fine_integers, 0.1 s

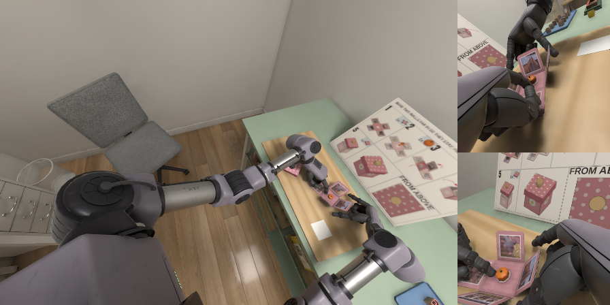R 656 -112 32, -3 67 -74, 100 1 -3, 72, tips 15 -12 123, 26 105 125, 5 44 74, -11 40 66, -27 38 59. L 637 23 1, -5 -27 -96, -37 90 -23, 0, tips 32 -78 94, 26 -110 121, 5 -40 64, -11 -37 59, -27 -36 54. Base. Camera 198 55 680, 28 41 -87, 82 -57 0
65579,-11215,3155,-17890,-17753,-6533,7158,1490,-1234,12289,2584,10464,12472,500,4383,7418,-1132,4032,6639,-2706,3764,5913,63674,2315,101,5578,-29610,3924,0,3242,-7768,9431,2646,-11007,12105,500,-4028,6432,-1119,-3717,5880,-2683,-3612,5444,0,0,0

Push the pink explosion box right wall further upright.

65464,-9801,3153,-17898,-17772,-6526,7138,1476,-1244,12333,2616,10481,12468,500,4364,7344,-1143,4055,6599,-2738,3766,5872,63502,2371,-265,5600,-29591,3697,0,3237,-7763,9427,2642,-10482,12267,500,-3955,6492,-1073,-3757,5909,-2680,-3607,5443,-4,-5,1
